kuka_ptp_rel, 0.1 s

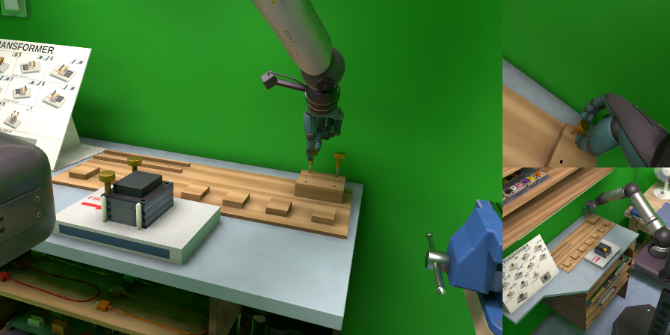R joints 22 68 0 59 56 21 -73, 762 -202 95, 13 1 -99, 99 6 13, 32, tips 15 23 125, 24 70 125, 6 70 125, -10 40 66, -21 39 59. Torso joints 828. Base. Camera -103 -341 361, 89 29 -34, 33 -94 6

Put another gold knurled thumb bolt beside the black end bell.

GRIP(16.0)
SET_middle({middle_x 0.0, middle_y -3.0, middle_z 0.0})
